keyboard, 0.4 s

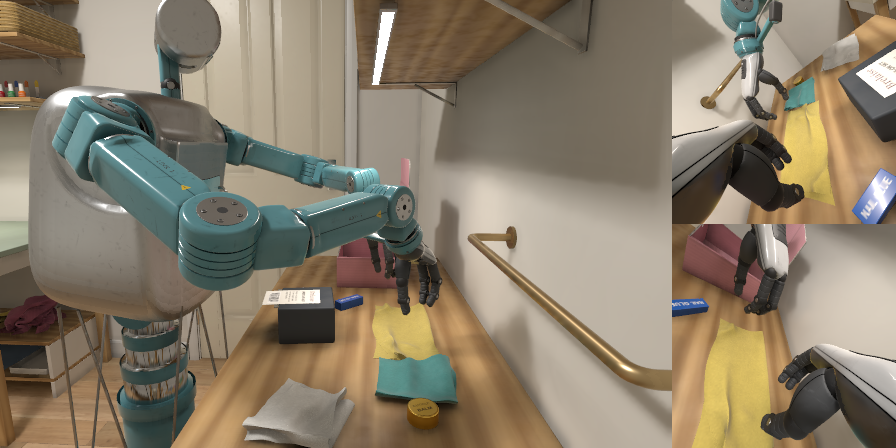R 150 288 717, 2 100 -3, 71 1 70, 48, tips 15 16 124, 21 78 125, 4 78 125. L 110 279 895, 6 100 2, -45 1 89, 32, tips 15 -23 124, 21 -70 125, 4 -70 126. Base. Camera 378, 0 19 98, 100 0 0

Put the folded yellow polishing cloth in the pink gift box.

R> d5 r1 w8 q6 l1 L> a2 f2 s3 e2 l1 x1
